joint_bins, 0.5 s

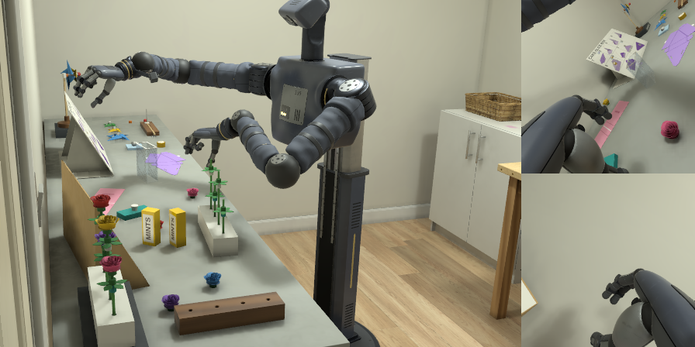R joints 90 61 -78 103 38 -44 42, 686 -279 384, 64 -6 -77, 75 28 60, 50, tips 15 14 124, 24 79 126, 6 79 125, -10 40 66, -22 39 60. L joints 60 10 -84 121 23 -62 39, 353 -188 174, 24 -30 -92, -30 88 -37, 74, tips 15 -2 125, 24 -91 126, 6 -91 126, -10 -41 65, -22 -39 59. Torso joints 706. Base. Camera 1362 1549 732, -56 -77 -29, -81 58 2

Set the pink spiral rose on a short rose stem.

128 128 128 128 128 128 128 132 128 128 128 128 128 128 128 128 128 128 128 128 128 128 128 136 67 111 41 192 126 99 197 128 128 128 128 128 128 128 128 128 128 128 128 128 128 128 128 128 128 128
